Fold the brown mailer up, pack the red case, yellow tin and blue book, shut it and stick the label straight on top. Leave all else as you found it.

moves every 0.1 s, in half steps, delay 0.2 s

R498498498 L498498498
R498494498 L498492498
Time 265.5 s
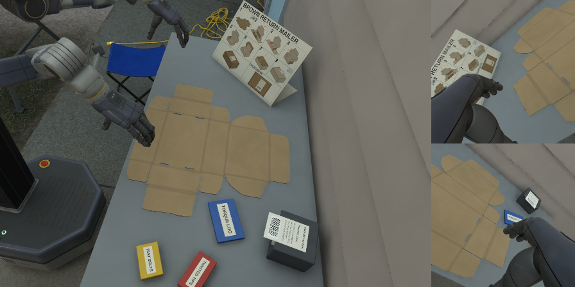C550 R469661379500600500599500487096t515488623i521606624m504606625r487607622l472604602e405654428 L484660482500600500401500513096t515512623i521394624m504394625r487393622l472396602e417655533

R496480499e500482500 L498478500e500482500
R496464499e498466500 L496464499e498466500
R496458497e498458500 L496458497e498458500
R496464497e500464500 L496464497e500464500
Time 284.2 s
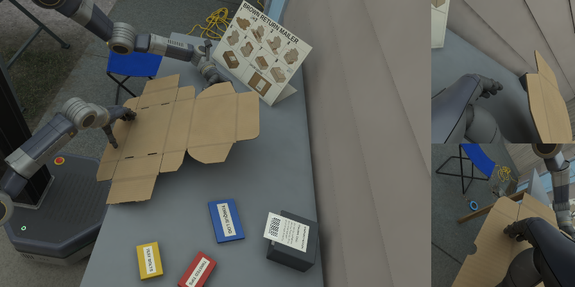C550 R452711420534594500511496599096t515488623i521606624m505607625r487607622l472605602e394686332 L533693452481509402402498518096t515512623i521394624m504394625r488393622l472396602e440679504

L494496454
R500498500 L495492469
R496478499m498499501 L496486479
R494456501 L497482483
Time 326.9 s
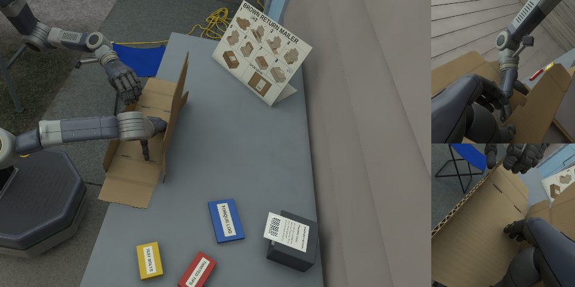C550 R481706407516599500516497599096t515488623i521607624m504606625r488607622l472604603e401654352 L458688433545569444464572560033t515477624i521428625m504428626r488428622l472425609e361695510

L529506497t497496500
L529510499t497497499
L527512499502496500500
L529514499
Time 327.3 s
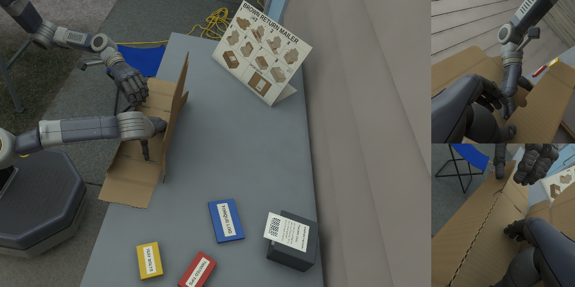C550 R481706407516599500516498599096t515488623i521606624m504606625r488607622l472604603e401654352 L463688432546570445463571560033t515477625i521428625m504428626r488428622l472425609e367693513

Rm503505500 L527518499
L518520499500498498500t497499500
L508522499t497500500
L502522500t498502500
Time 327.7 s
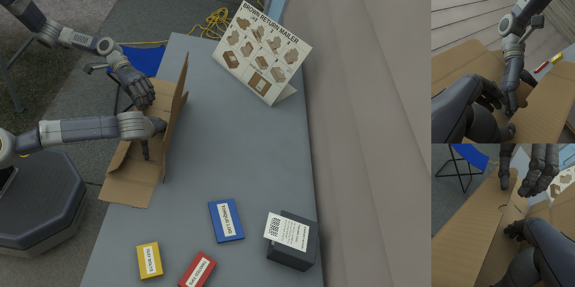C550 R481706407516599500516498599096t515488623i521606624m504606625r488607622l472604603e401654352 L468691431547571447461570560032t515475624i521428625m504428626r488428622l472425609e372692513

Rt501503500 L502524500
L504528501t499506501
L502528498t499510502
Rt502504501 L503528496t500513503
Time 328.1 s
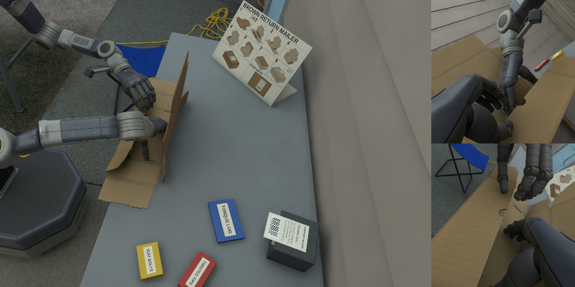C550 R481706407516599500516498599096t515488623i521606624m504607625r488607622l472604603e401654352 L469694432548570447461571559026t514469622i521428625m504428626r488428622l472425609e371692512

Rt502505501 L505528497t501517504
Lt502520504
Rm503503500 Lt502524505
Rt502504501 Lt502527505
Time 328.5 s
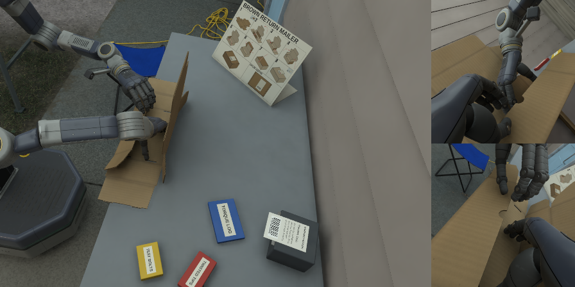C550 R480706407516599499516498599096t515488622i521606624m504607625r488607622l472604603e401654352 L469695432549570447462571559022t513465621i521428625m504428626r488428622l472425609e369693511

Lt503529505
Rm503502501 Lt503532504
Rt503503501 Lt504534503
Rm503502501 Lt503535502
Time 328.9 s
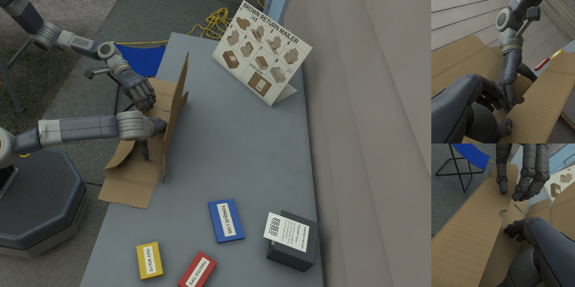C550 R480706406516599499516498599096t515488622i521606624m504608625r488607622l472604603e401654352 L469695432549569447462571559023t514467622i521428625m504428626r488428622l472425609e370693511

Rm503501501 Lt503536501
Lt502537500
Lt501537500
Lt499536499
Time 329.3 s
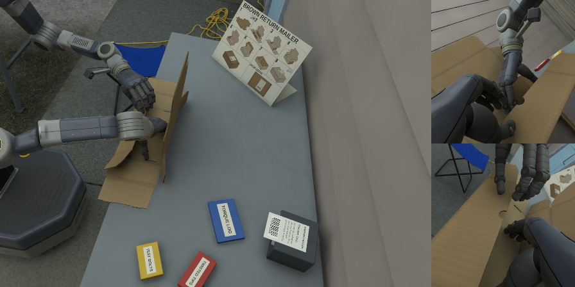C550 R480706407516599500516498599096t515488622i521606624m504607625r488607622l472604603e401654352 L468695432549569447462571559029t518472624i521428625m504428626r488428622l472425609e370693511

L507534497t497535499
Rm503501500 L507540497t496534499e500502498
Lt495532499e500502498
Lt495531499
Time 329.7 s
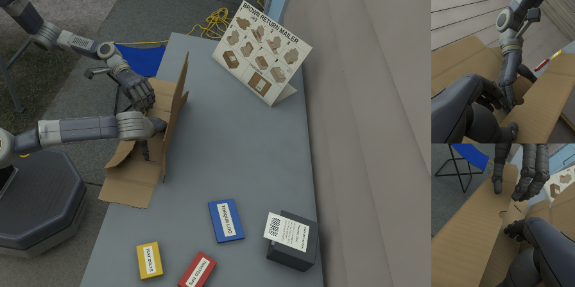C550 R480706407516599500516498599096t515488623i521606624m504607626r488607622l472604603e401654352 L468695432549570447462571559033t519476624i521428625m504428626r488428622l472425609e370693511

Rt504503500 L509534497t495531500
Rm503500501 Lt495530500
Rm504500501 Lt495529501
Rt506504502 Lt496528501
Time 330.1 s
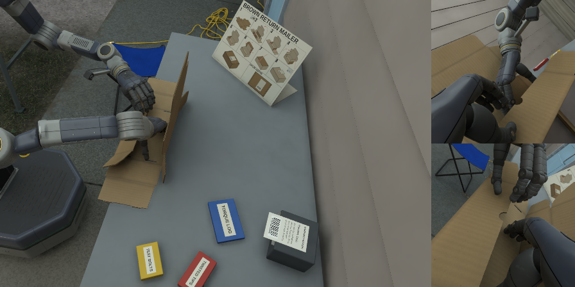C550 R480706407516599499516498599096t514488622i521606624m504608625r488607622l472604603e401654352 L468696432548570447462571559031t517474623i521428625m504428626r488428622l472425609e370693511

Rt505504502m504499501 Lt496527501
Lt495526501
hold
Rt505504501 Lt495526501
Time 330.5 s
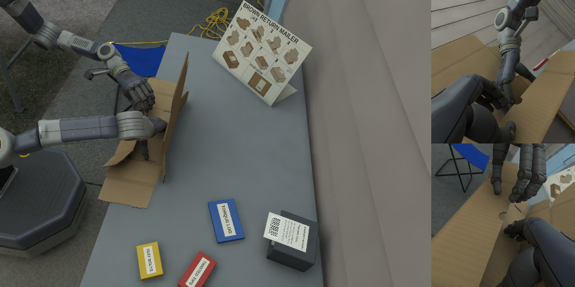C550 R480706407516599499516498599096t515488623i521606624m504607625r488607622l472604603e401654352 L468696432548570447461571559030t517473622i521428625m504428626r488428622l472425609e370693511

Rm504499501
Lt494525502
Lt494525502
hold
Lt494525502
Lt494524502
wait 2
Rt505504500
hold
Rm504498501 Lt494524502
Rt506503501
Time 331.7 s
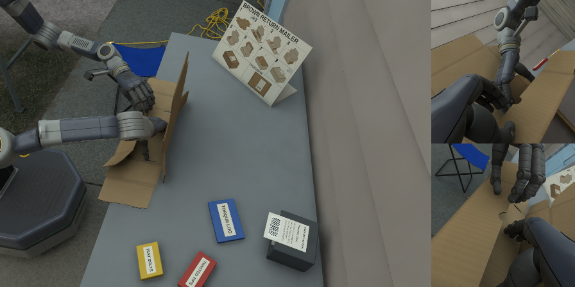C550 R481706407516599499516498599096t515488622i521606624m504607625r488607622l472604603e401654352 L468697432548570447461571559030t517473621i521428625m504428626r488428622l472425609e369693511

Rt505504501
Lt493524502
Rt503505501m503498501
hold
Rm503497501 Lt493523502
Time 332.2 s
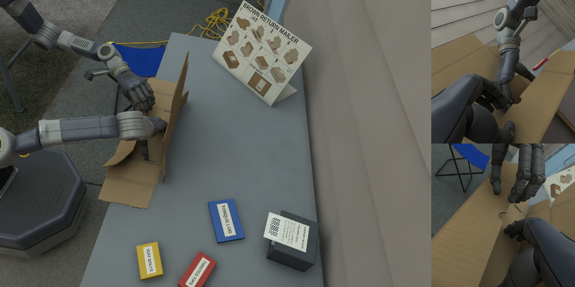C550 R480706407516599499516498599096t515488622i521606624m504607625r488607622l472604603e401654352 L468697431548570447461571559030t516473621i521428625m504428626r488428622l472425609e369693511

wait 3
Lt494523502
hold
Rm504496501 Lt494522502
hold
Rm504496502
Lt494522503
hold
Rm504495502 Lt494521503
hold
hold
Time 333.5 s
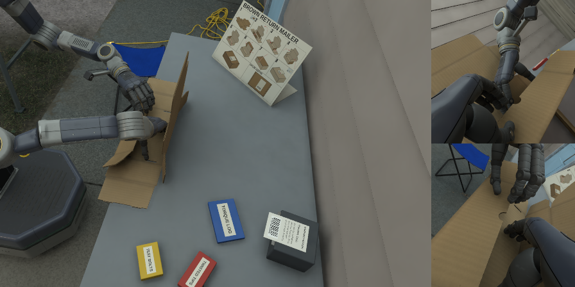C550 R480706407516599499516498599096t515488622i521606624m504607625r488607622l472604603e401654352 L468697431548570447461571559029t516472621i521428625m504428626r488428622l472425609e369693511

Lt494522503
Lt494523503
hold
Lt493525503
hold
Rm503494501 Lt493526503
Lt493527502
hold
Lt493528502
Rm504494501 Lt493529502
hold
Lt493530501
hold
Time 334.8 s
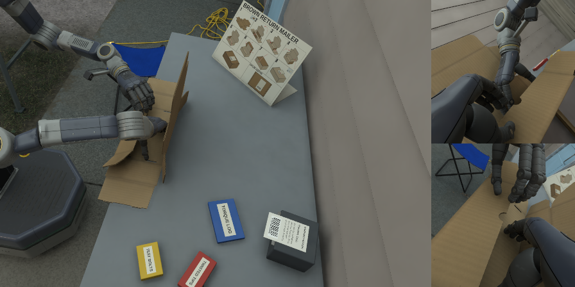C550 R480706407516599499516498599096t515488622i521606624m504607625r488607622l472604603e401654352 L468696431548570447461571559030t516473623i521428625m504428626r488428622l472425609e369693511

Lt492531501
Rm503494502
Ri501499500 Lt492532500
hold
Lt493533499
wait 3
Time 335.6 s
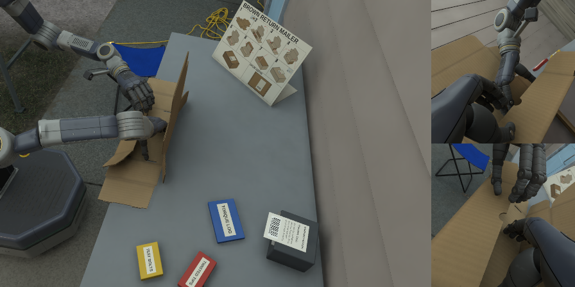C550 R480706407516599499516498599096t515488622i521605624m504606625r488607622l472604603e401654352 L468696431548570447462571559031t515474623i521428625m504428626r488428622l472425609e369693511

hold
Lt493531500
Lt494530500
L512520502t494529500
Rm503495502 L510506502t494528500
L508492501t494526500
L506482503t494521500
L497480504t494513500
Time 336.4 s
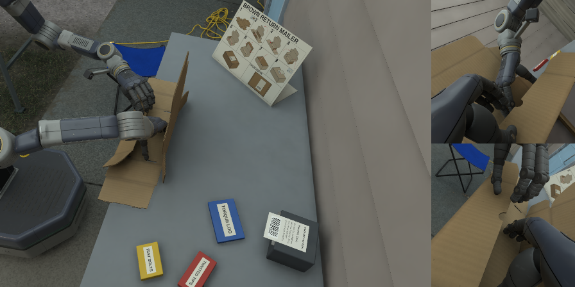C550 R480706407516599499516498599096t516488622i522605624m505606625r488607622l472604603e401654352 L468695431548570447461571559039t516482623i521428625m504428626r488428622l472425609e370693512

Rm502495502 L489484506500502500500t495503500
Rm501495502 L481488505500504500500t497495499
L475488504498504500500t499490499
L471490503t500487499
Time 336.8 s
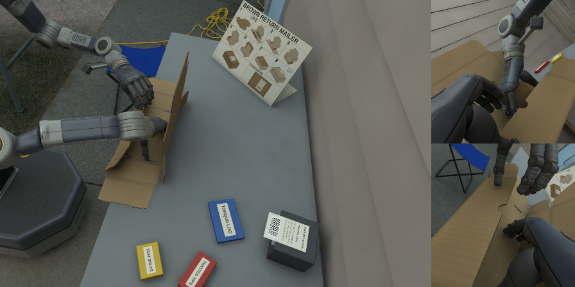C550 R481706407516599500516498599096t517488622i522605624m505606625r488607622l472604603e401654352 L467690432547570447461571559053t512496624i521428625m504428626r488428622l472425609e371692513

L471494503498504498500t501487500
Rm500495502 L471498505498506498500t502488500e472508495
Rm500496502 L469502505498506500500t502490500e471508493
L469506505496506501500t502495501e468510486
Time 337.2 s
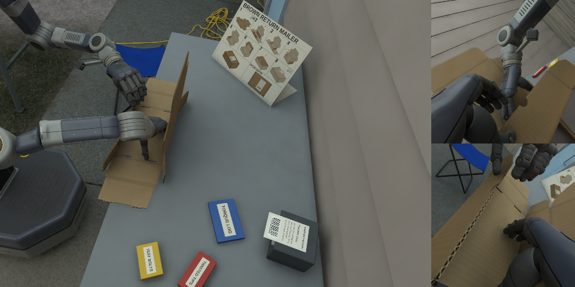C550 R481706407516599500516498599096t516488622i522605624m505606625r488607622l472604603e401654352 L460688433547569445464572559040t512483623i521428625m504428626r488428622l472425609e365694512

L467508504496510501500t502500501e467510480
L473506505496508499500e475508483
Rt502505501 L487504502498504500500e487504492
L498502500
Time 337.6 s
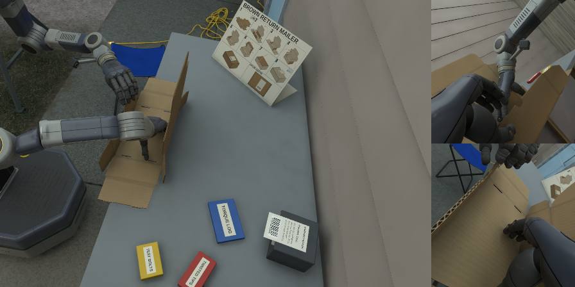C550 R481706407516599500515498599096t516488622i522605624m504606626r488607622l472604603e401654352 L453689433543568440467573559034t515477624i521428625m504428626r488428622l472425609e358696509

Rm500496501
hold
hold
Rm500497501
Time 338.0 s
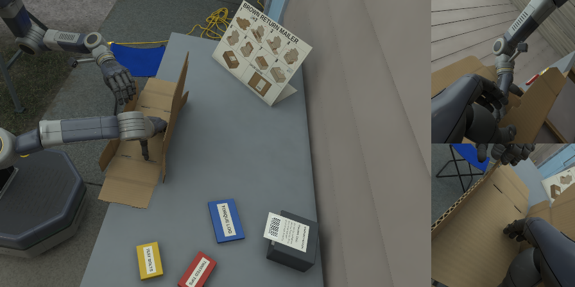C550 R480706407515599500515498599096t516488622i522605624m504606625r488607622l472604603e401654352 L452689433543567440468574559034t515478624i521428625m504428626r488428622l472425609e356697507

L502502502
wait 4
Rm501497502
hold
hold
Rm500498502
hold
hold
hold
Rt502505501
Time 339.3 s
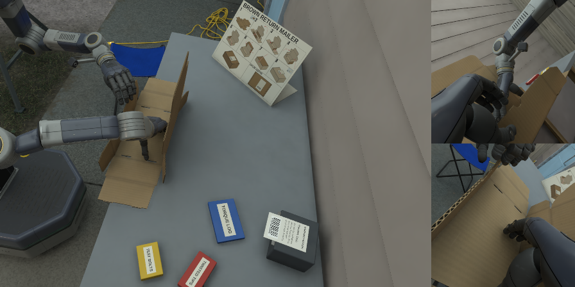C550 R480706407516599500515498599096t516488622i522605624m504606626r488607622l472604603e401654352 L452689434543567440468574559034t515478624i521428625m504428626r488428622l472425609e356697508

L499500504t500505501i500496500m500496500r500496500l500496500
L489490514t500507501i500494500m500493500r500493500l500494500
L477480524t500506500r500494500
L472482532501496504500i500497500l500497500
L473490536503492509500
L479502537505488515500e465508459
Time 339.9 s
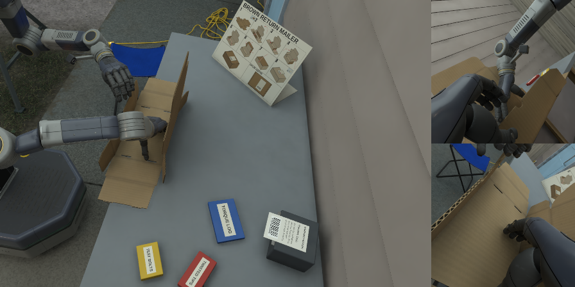C550 R480706407515599500515498599096t516488622i522605624m504606626r488607622l472604603e401654352 L450687436543567440468574559046t515483625i521423625m504422626r488422622l472420609e353697506

L485514536509482520500e468502484
Rm501499501 L487520536508478522500e471490537
L485524538508476524500e473478581
L483526540510476524500e480472590
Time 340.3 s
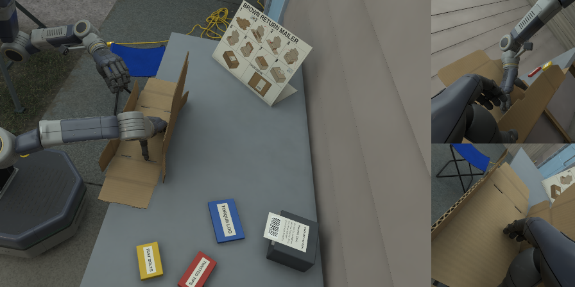C550 R480706407515599500515498599096t516488622i522605624m504606626r488607622l472604603e401654352 L445687444542574447455568558048t515484624i521422625m504421626r488421622l472419609e346699498

L485524540510476522500e486470577
L485522538508476522500e489472561
Rm500499501 L485522536508476524500e494474548
L487522536508478524500e496480536
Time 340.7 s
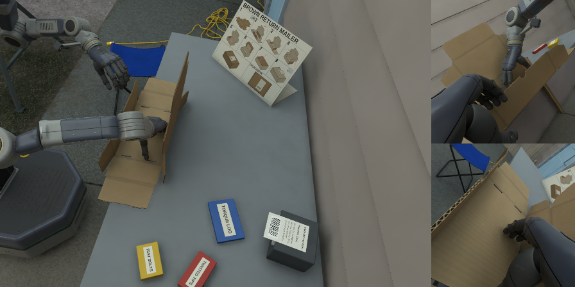C550 R480706407516599500515498599096t516488622i522605624m504606625r488607622l472604603e401654352 L442692452538583458436556553048t515484624i521422625m504421626r488421622l472419609e341693515

L490524535506478521500e497484526
L495532526505482515500e500488522
L503540517504490511500e504486523
L511544506503496507500e510484524
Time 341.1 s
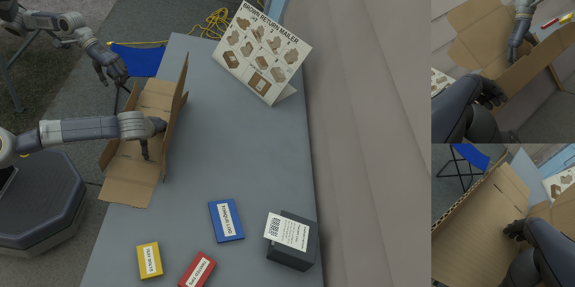C550 R480706407515599500515498599096t516488622i522605624m504606625r488607622l472604603e401654352 L438698462528591470418539542048t515484624i521422625m504421626r488421622l472419609e339689524

L518542501e515484527
L527526507e527484529
L538508515e535488522
L546498516500496500500e537498509
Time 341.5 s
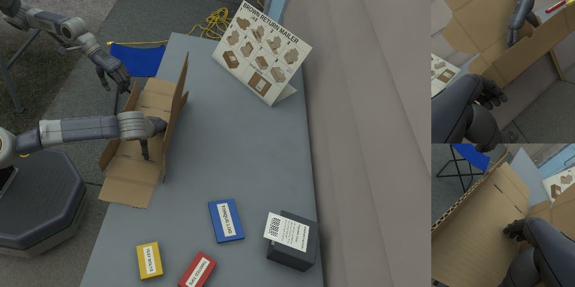C550 R480706407515599500515498599096t516488622i522605624m504606625r488607622l472604603e401654352 L440707464525593473414534538048t515484624i521422625m504421626r488421622l472419609e342685529

L548496515498492500500e536506494
L544496506498486502500e529522473
L539498497497478504500
L535498486495472505500
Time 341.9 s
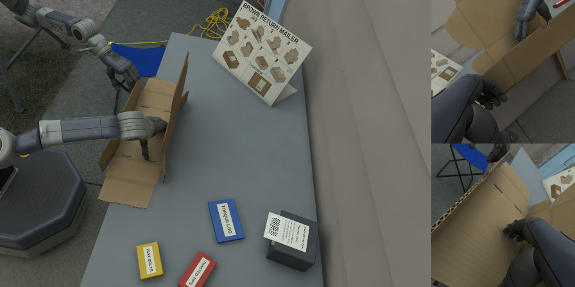C550 R480706407515599500515498599096t516488622i522605624m504606625r488607622l472604603e401654352 L449707467525593474413534536048t515484624i521422625m504421626r488421622l472419609e350684532

L534496482495468507500m500500499
L531494475495468507500
L526496470497468508500
L522496465496468509500
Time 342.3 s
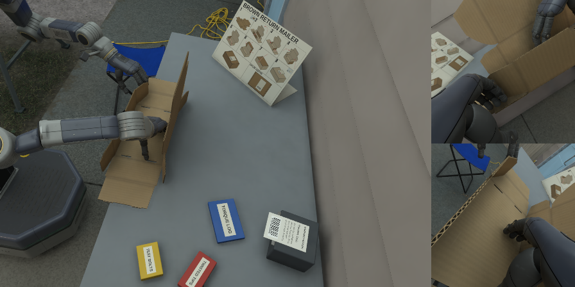C550 R480706407515599500515498599096t516488622i522605624m504606625r488607622l472604603e401654352 L457706465526593476406531517047t515484624i521422625m504422625r488421622l472419609e355692519

L519494463498468512500i500498500
L515492460498470512500
Rm501500501 L511492459498472512500m500500501
L506494465498478510500i501498500
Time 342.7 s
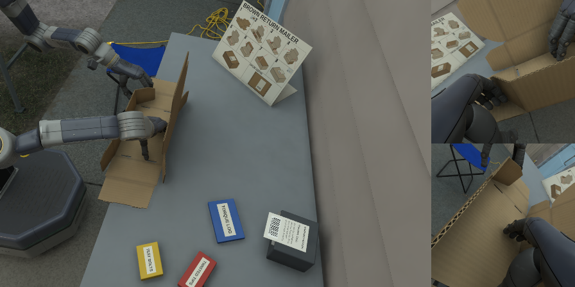C550 R480706407515599500515498599096t516488622i522605624m504606625r488607622l472604603e401654352 L462705458524595479403523493047t515484624i521423625m504421625r488421622l472419609e366695510

L505494474499484508500
L502496486499492504500i501498500
hold
L500502500500500500500
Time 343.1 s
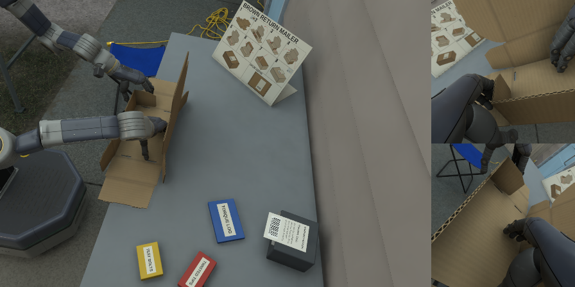C550 R480706407515599500515498599096t516488622i522605624m504606625r488607622l472604603e401654352 L463704451521596482404516476048t515484624i521422625m504421626r488421622l472419609e379692507

hold
Rm500500501
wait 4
Li500501500
hold
hold
L505500497502508502500t500494500i500506500m500506499r500506500l500506500
L507500493503518505500t500488500i500512500m500513499r500512500l500512500
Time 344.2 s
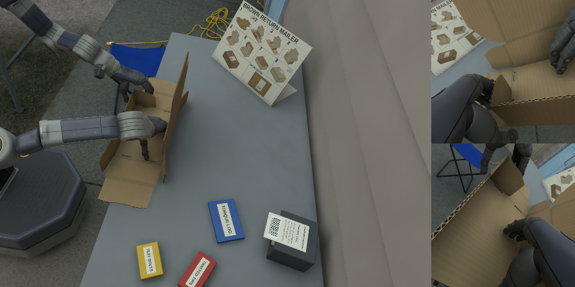C550 R480706407515599500515498599096t516488622i522605624m504606625r488607622l472604603e401654352 L463704450520596482405516475048t515484624i521421625m504421626r488421622l472419609e380691507

L505498493503522505500i500512500m500512500r500512500l500512500
L501498492503522507500t500490500i500511500m500510500r500505500l500505500
L501498492503522507500t501494499i500502499m500498500r500501500e517484517
L500496490503524505500t502488496i500503498m500497499
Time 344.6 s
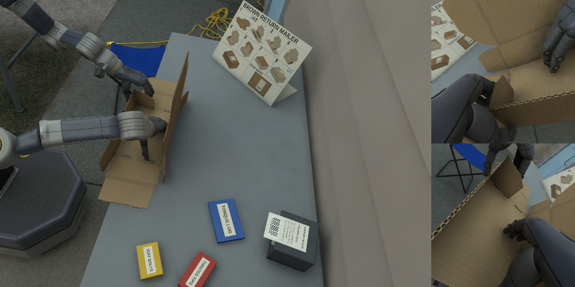C550 R480706407515599500515498599096t516488622i522605624m504606625r488607622l472604603e401654352 L464704449517597482402514483034t515478624i521427626m504430625r488429622l472427609e382690508

L498496489503526505500i500501498
L498494487505526507500t503487496i500504499m500500499
L498492489505524505500t504487497i500506499m500502500
L498494489505522505500t504485496i500507498m500502499
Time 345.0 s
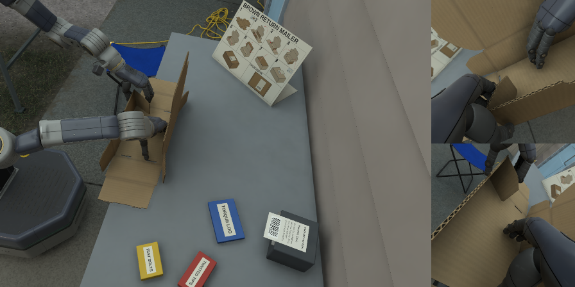C550 R480706407515599500515498599096t516488622i522605624m504606625r488607622l472604603e401654352 L463703447508598483400509503026t513472623i521432624m504431624r488432622l472430609e385687511

L497496491505520505500t504484495i500507498m500503499
L497494491504516503500t504483494i500508498
L499496494t503484494m500502499
L501498496500502500500t503482493i500511497m500507499r500503500l500503500
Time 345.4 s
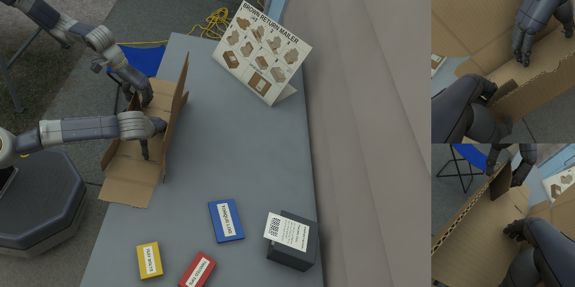C550 R480706407515599500515498599096t516488622i522605624m504606625r488607622l472604603e401654352 L462702445501599487402504521016t514466622i521437623m504433624r488432622l472430609e389684513

Lm500507499r500506500l500506500
Lt503486495i499510497m500507499r500507500l500507500
Lm500504500r500506500l501506500
L502498498t502489497i499509498l501504500
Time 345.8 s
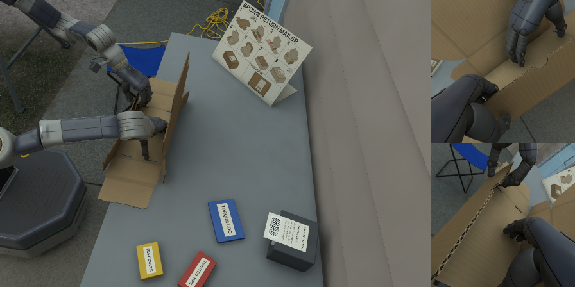C550 R481706407515599499516498599096t516488622i522605624m503606625r488607622l472604603e401654352 L461702445500599487403503524004t515459620i521441623m504440622r488435622l472433609e389683513

Rm501500501 Lt502493498i500506499m500500501r500503500l500503500
Rt501505501 Lt502496499i500504499m500499501r500503500l500503500
Lt501500501i500502500m500498502
Lt501503501i500501500m500497501
Rm502500501 Lt501504501i501499500m500497501
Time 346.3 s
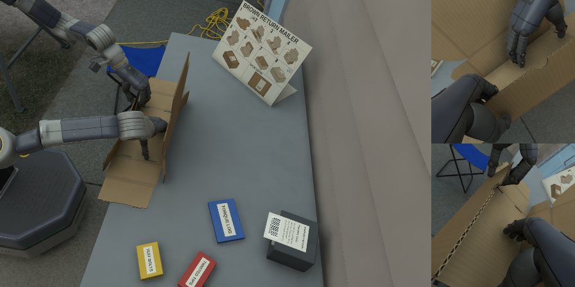C550 R481706407515599499516498599096t516488622i522605624m503606625r488607622l472604603e401654352 L462702445500599487403504524003t515460621i520441624m504443623r488442622l472440609e390683513

Lt500502501i501501500m500500501r500502500l500502500
Lt500501501i501500500
hold
hold
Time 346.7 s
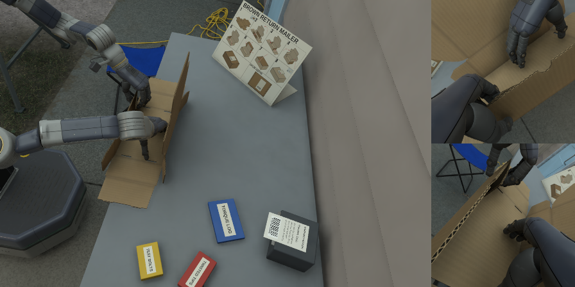C550 R481706407515599499516498599096t516488622i522605624m504606625r488607622l472604603e401654352 L462702445501599487403504524010t515465623i521441624m504440624r488443622l473441609e390683513

Li500500501
L502502500500498500500t500499500
L505502505498492498500t500499500i500501500
L510504510494484497500t500501500i500500499m500499500r500499500l500499500
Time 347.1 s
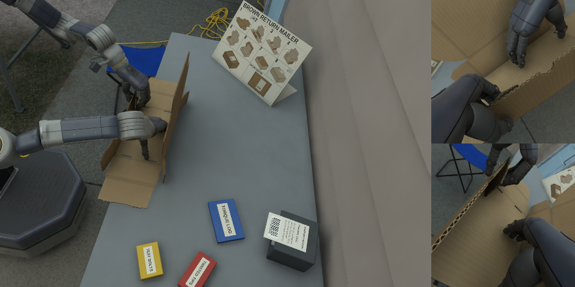C550 R481706407515599499516498599096t516488622i522605624m504606625r488607622l472604603e401654352 L462702444501599487403504524010t515466624i521440625m504441625r488445622l472443609e390683513

L510506512493480495500t500502500i500498499m500497500r500497500l500497500
Rm502500501 L508506512495476495500t499502499i500497499m500496500r500496500l500496500e485512495
L506506513495472493500t499502499i500496500m500495500r500495500l500495500e483514493
L505506515493468493500t499510499i500486500m500487500r500487500l500483500e480518488
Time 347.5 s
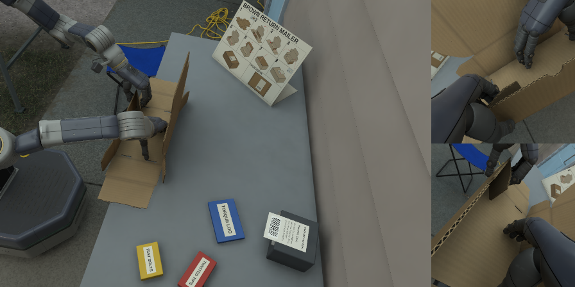C550 R481706407515599499516498599096t516488622i522605624m504607625r488607622l472604603e401654352 L463702446504599484401507514015t516470625i521439625m504440625r488444622l472442609e387685512

L503504515493470493500t499515499i500481500m500486500r500482500l500484501
L502504513495472493500t499515499i500486500m500487500l501487500
L498504510497474493500t500507500i500495500r500490500l500492499
L498502512497476493500t500500501
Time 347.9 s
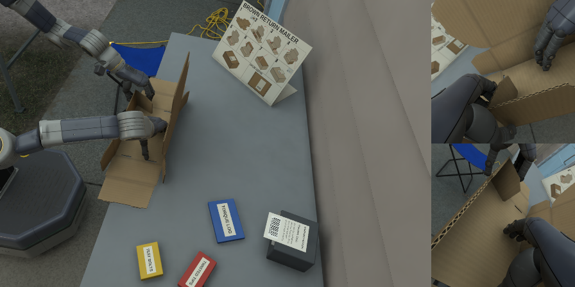C550 R481706407515599499516498599096t516488622i522605624m504607625r488607622l472604603e401654352 L464703448512598482401511494031t515477624i522430625m504431625r488435622l472431610e383688510

L502496525499484496500i499502501
L505488540
L506482544
L507482542t500499500
